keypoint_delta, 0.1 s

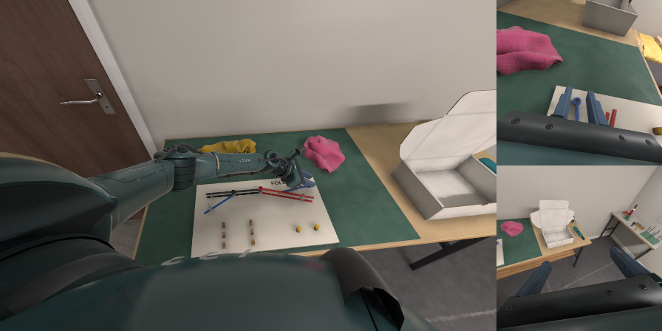R 602 65 -146, 46 48 75, 87 -43 -25, 110. L 231 587 450, 81 58 8, 10 0 -100, 27. Base. Head 24 48. Camera 633, 0 75 67, 100 0 0

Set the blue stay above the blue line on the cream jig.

R500500500 L500515499500500500500500500
